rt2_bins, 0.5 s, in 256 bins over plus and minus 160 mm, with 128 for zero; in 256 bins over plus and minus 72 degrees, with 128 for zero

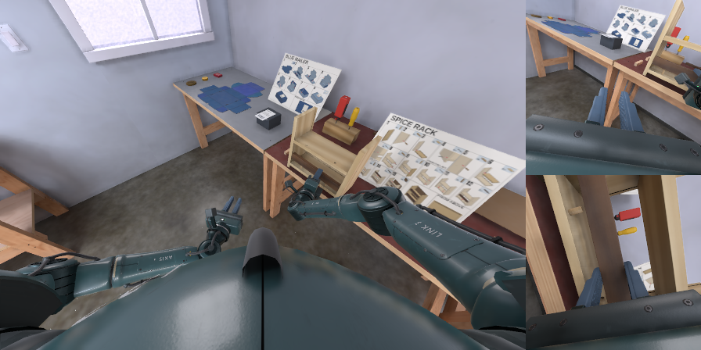R 609 -242 860, 84 -54 -2, 2 -1 100, 34. L 464 102 878, 95 -24 -19, -25 -97 0, 20. Base. Head 0 49. Camera 108 0 1431, 66 0 -75, 0 -100 0

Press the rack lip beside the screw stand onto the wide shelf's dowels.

0 130 125 121 128 128 130 255 128 128 128 128 128 128 209 128 128 128 128 128
